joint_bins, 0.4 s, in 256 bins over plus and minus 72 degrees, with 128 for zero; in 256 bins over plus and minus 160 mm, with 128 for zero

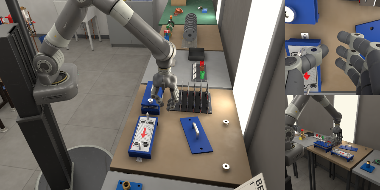R joints 14 34 -14 97 -5 57 -24, 588 -241 972, 2 -2 -100, 92 -39 3, 14, tips 0 -20 176, 30 18 178, 0 17 178, -30 18 178. Torso joints 784. Base. Camera 329 -1085 1647, 14 81 -58, 98 -21 -5

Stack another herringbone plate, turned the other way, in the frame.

105 125 126 138 137 88 161 24 128 128 128 128 128 128 128 128 128 128 128 128 128 128 128 128
